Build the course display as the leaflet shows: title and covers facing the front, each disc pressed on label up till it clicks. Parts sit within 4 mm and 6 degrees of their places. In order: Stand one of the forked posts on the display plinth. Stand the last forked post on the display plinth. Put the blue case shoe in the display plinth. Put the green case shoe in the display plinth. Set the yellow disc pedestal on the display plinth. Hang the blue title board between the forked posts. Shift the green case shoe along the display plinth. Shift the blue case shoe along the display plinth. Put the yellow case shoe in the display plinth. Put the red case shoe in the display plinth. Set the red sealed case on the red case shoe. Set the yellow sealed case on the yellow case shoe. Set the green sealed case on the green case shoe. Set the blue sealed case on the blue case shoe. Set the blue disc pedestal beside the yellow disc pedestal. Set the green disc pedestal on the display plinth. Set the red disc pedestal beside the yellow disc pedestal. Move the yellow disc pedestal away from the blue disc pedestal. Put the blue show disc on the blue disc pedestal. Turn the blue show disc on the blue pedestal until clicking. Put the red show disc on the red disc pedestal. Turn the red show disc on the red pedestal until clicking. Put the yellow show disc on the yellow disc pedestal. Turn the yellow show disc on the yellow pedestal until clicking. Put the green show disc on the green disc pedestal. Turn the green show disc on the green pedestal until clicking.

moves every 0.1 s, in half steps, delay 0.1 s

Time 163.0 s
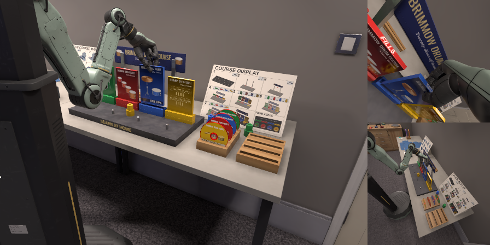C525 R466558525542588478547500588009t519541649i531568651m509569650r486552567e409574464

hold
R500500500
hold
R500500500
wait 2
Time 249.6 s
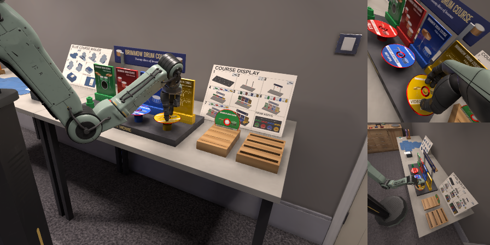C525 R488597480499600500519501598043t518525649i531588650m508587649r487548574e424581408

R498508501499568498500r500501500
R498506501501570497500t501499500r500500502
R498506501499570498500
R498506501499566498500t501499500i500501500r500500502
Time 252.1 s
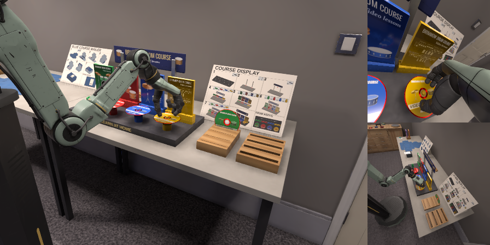C525 R488595480500600499591500541048t519523648i531590650m508590650r487548580e413583410

hold
hold
hold
R511488499500498500500t500503500i500495499m500496499
R526474499500496500500t500507500i500492499m500492499
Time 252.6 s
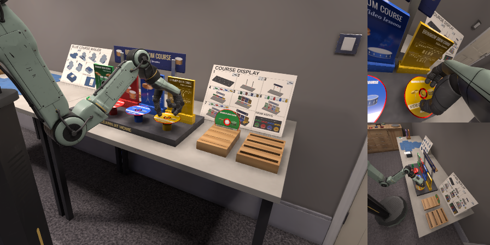C525 R488595480500600499591500542048t519523648i531589650m508589650r487548580e414583411

R549466497498492501500t500510501i500489500m500489500
R573466495496486502500t500507500i500498500m500497500
R595462496496482500500t500503500i500499500m500499500r500500499
R607462499492476497500i500498500m500498500r500501500
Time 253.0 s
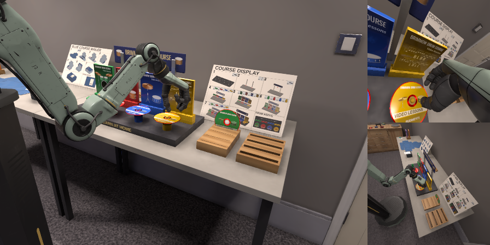C525 R501587480500600498587501549030t519532649i531581650m508581650r487548580e426578416

R611468511483466492500t500503500i500496500m500495500
R608478525479456488500t500504500i500496500
R606492539477452484500t500504499i500499499m500499499r500500499
R603504543479454479500t500501500i500499500m500499500r500499500
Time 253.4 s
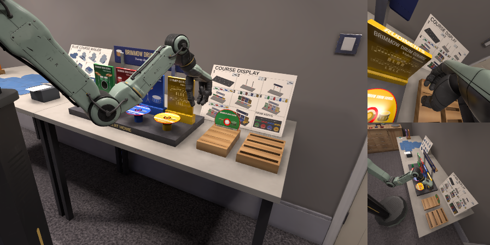C525 R526581482508599485570505571024t519535649i531578650m508577650r487549580e445565425

R592510541486462480500t500501500
R577512533493470481500t500504499i499498500m500497499r500500499
R557514522498480486500t500500501i500500501m501500500r500501500
R536516512500488491500t500499500i500499500m500501500r500501500
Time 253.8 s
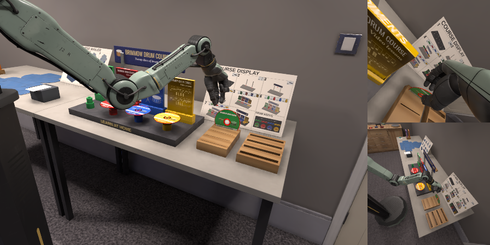C525 R545583490524595479550506586020t519537648i531577650m508576649r487548579e454556429

R519514507501494493500r500500501
R505514502
R500510500
Ri500501500
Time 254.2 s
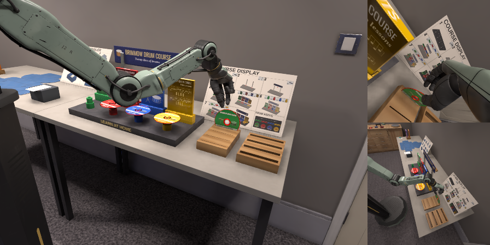C525 R550586491528594480547505588022t519535648i531576650m508577650r487549580e455556429

hold
hold
hold
R501512497t500503500i500497500m500497500
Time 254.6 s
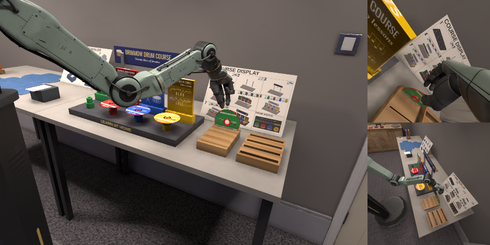C525 R550586491529594480547504588023t519535648i531577650m508577650r487549580e455556428

R504526494499500503500t500504500i500496500m500496500
R507532492i500496500m500496500
R510528493t500503500i500495500m500496500
R508526494t500503500i500495500m500496500
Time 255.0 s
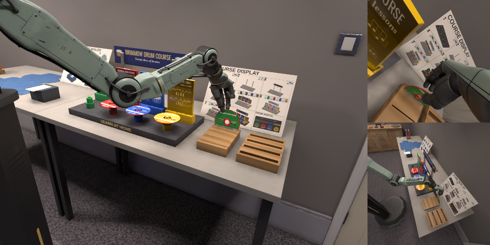C525 R551593489527594480547506588014t520539648i531572650m508573650r487549580e455556427

R506520495t500503500i500495500m500496500
R503510497t500503500i500495500m500495500
Rt500503500i500495500m500495500
Rt500503500i500495500m500495500
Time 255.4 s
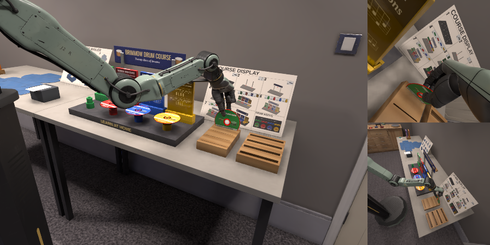C525 R552595489527594480547505588005t520543648i531566650m508567650r487549580e455557427

Rt500503500i500495500m500495500
Rt500504500i500497500
Rt500502500i500499500
Rt500503499i499498499m500499499r500500499
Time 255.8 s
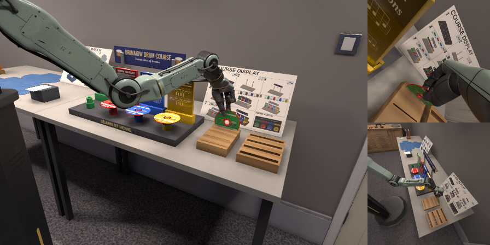C525 R552595489527594480547505588000t520545649i531563650m508563650r487549580e455557427

Rt501507497i498496498m500497498r500500496
R500498500t501511496i498494497m500496497
R500484500t501510497r500500496
R500466500i499494498m499496498r500500497
R500454500r500500497
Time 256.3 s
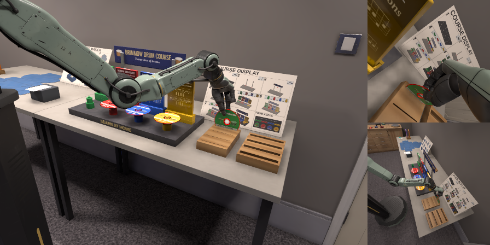C525 R552593489528594480547505588000t520546648i530562650m508562649r487549576e455556427

R497448499r500500497
R493434499497498499500r500501497
R484418499495496498500
R465412496489494496500i499495498r500501497
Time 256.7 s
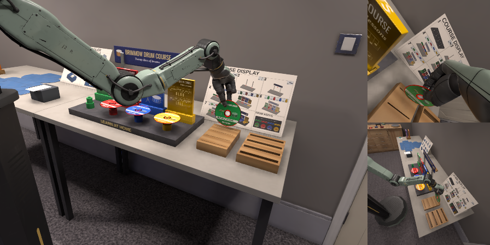C525 R551580489529594479546505589000t520546648i531562650m508563649r487549572e457553429

R446418492484490494500
R421432490476486491500r500501497
R400448489470482487500
R384468487465478485500
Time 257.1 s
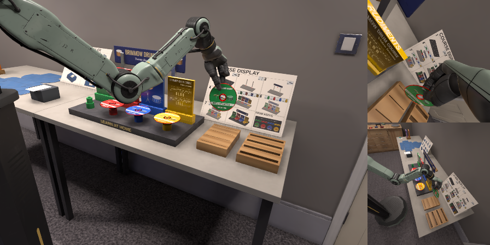C525 R537563486537588470538514591000t520546648i531562650m508563649r487550569e451556433

R374484485459476484500
R369496492459474482500
R367504504459472482500
R368510515456470481500
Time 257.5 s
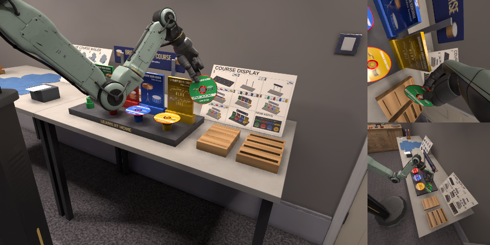C525 R511559484556571458524535590000t520546648i531562650m508563649r487551568e433566436

R370514525455468479500
R373518534457468478500
R376522542459466477500
R379526547459466477500
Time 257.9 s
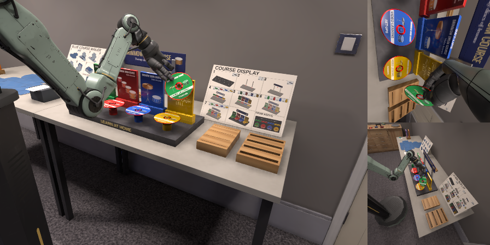C525 R484561490577546455511559580000t520546648i531562650m508563649r487551568e412573437

R383528552459466477500
R386528553461466478500
R387528550466468483500
R386528548467470486500
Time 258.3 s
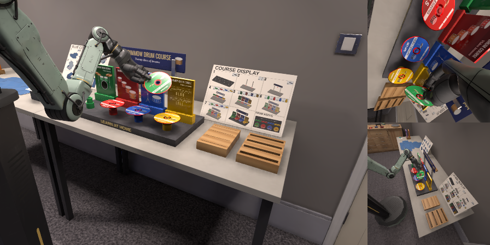C525 R459566502593519468504579561000t520546648i531562650m508563649r487551568e397576435

R387528546468470488500
R388528543472472491500
R387526541473476495500
R386526539475478498500
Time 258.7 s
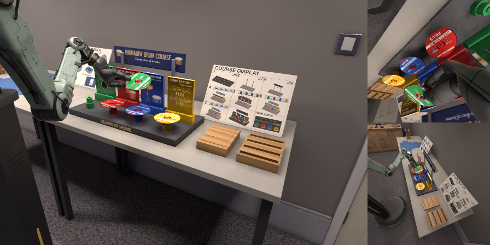C525 R434571513599506486500591541000t520546648i531562650m508563649r487551568e386575437

R386526539476478500500
R385526538477478502500
R384526536479480503500
R386526535480482505500
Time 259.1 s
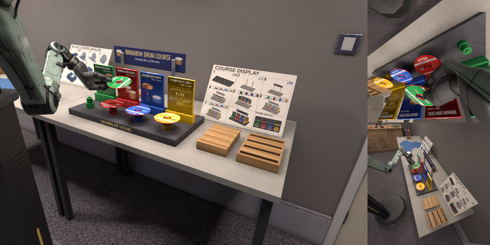C525 R409577522600504502496597523000t520546648i531562650m508563649r487551568e375570442

R386530535480482505500
R388536534480484505500
R393540532480484505500
R411544528485486505500
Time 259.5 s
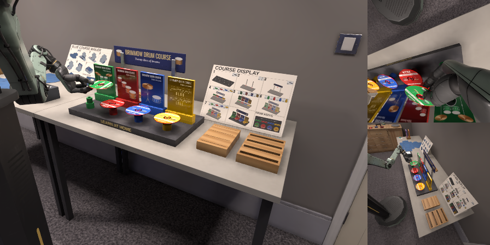C525 R384584530599506514493599507000t520546648i531562650m508563649r487551568e363562449

R432548520489488505500
R459544512492492506500
R482538508495496504500
R495526504
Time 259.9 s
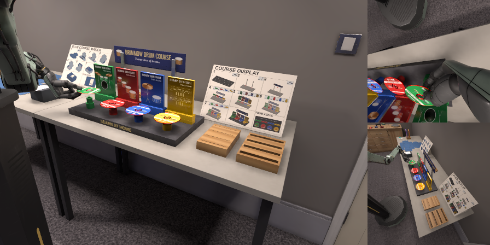C525 R370594534598509520491600498000t520546648i531562650m508563649r487551568e357556453

R498516501
R500508500
hold
hold
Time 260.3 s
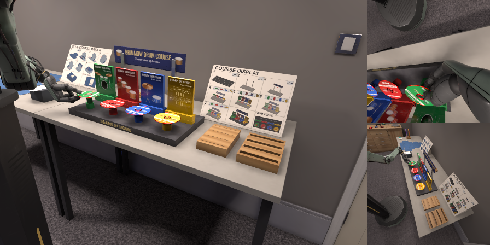C525 R370597534597510520490599498000t520546648i531562650m508563649r487551568e357556453

hold
hold
R500502500
R500504500t500510496r500501499
R501514502
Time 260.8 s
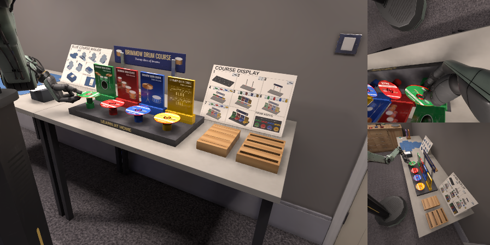C525 R370598534597510520490599498000t520546648i531562650m508563649r487551568e357556453

R501524502
R502518499
R500506500501498502500
hold
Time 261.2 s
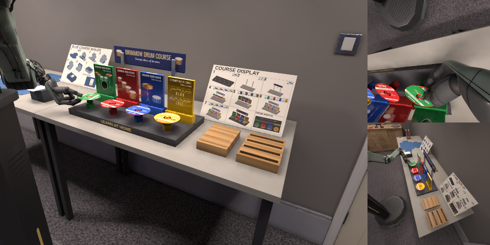C525 R370601535597510520490599498000t519546648i531561650m508563649r487552567e357555453

hold
R499500498t501507498i499497499m500497499
Rt500502500i500499500m500499500
R497500499t500499500i500501500m500501500
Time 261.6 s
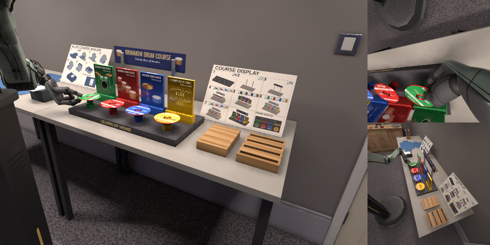C525 R370601535597511521489599498000t519546648i531562650m508563649r487552567e357556453

hold
R497500499t500499499
R496500500i500501500m500501500
R488500497t500497500i500503500m500503500
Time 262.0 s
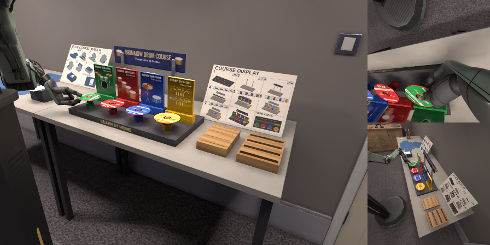C525 R369601534597511521489599498000t519544648i531563650m508564649r487552567e357555453

R478500495t500493501i500509500m500509500r500499504
R471502494t500489501i500513500m500512500r500498506
R469500495501502502500t500487501i500515500m500514500r500499507
R469492503500504513500t500487500i500514500m500513500r500499507
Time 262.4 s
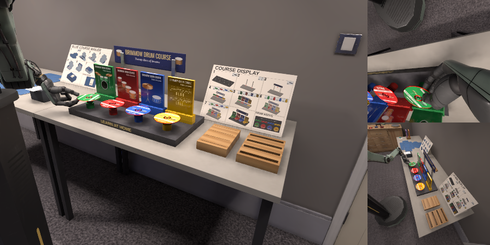C525 R364602533597511521489599498018t519536648i531573650m508574649r487550571e353553454

R470484512498506529500t500487500i500513500m500512500r500499506
R472474522498510547500t500490500i500510500m500510500r500498505
R476468529496514557500t500495500r500499503
R487462535494516562500
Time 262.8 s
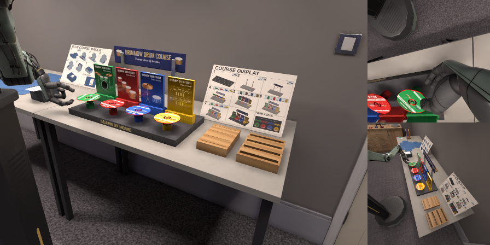C525 R357599536592536515464593498047t519522648i531588650m508588649r487548579e356550459

R503458534493514567500t500501500
R522456534494512564500
R539456528494512562500
R553466520496512559500
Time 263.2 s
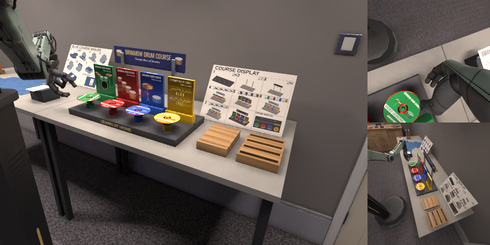C525 R357591543566575505425566500049t519522648i531590650m508590649r487548580e370547466

R565480507497514556500
R575498490501518555500
R582510478503522554500
R581520469503520549500
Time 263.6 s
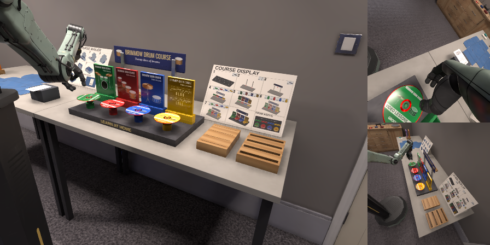C525 R370589543530596500405529510049t519522648i531590650m508590649r487548580e390555463

R570524470502518543500
R551526477501514530500
R532526488501510517500
R513526494
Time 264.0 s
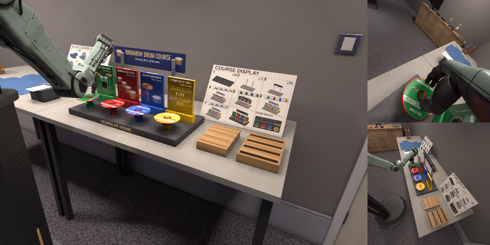C525 R382594537502600500402502522049t519522648i531590650m508590649r487548580e402563454

R504524498
R502518499
R500516500500500500500
R500520500
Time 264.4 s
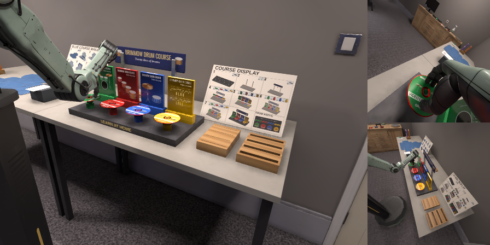C525 R383597537500600501403500523049t519522648i531590650m508590649r487548580e402564453

R500520500498502501500
R500514500498518501500t501501500
R502510499499538498500t501505500i500499500m500499500r500500499
R501508497500558500500t501508499i499497500m500497500r500500496
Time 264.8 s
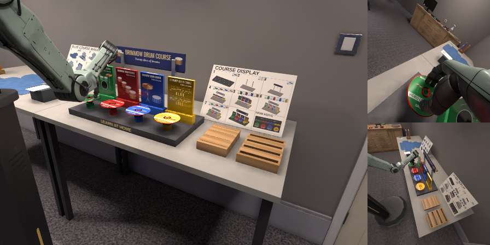C525 R383598537500600500405500532049t519522648i531589650m508590649r487548580e401566450

R498506496500572500500
R499506498500580500500r500500496
R497506499502580499500t500501500r500500497
R499506498502578499500t500498501i500501500m500501500r500500497
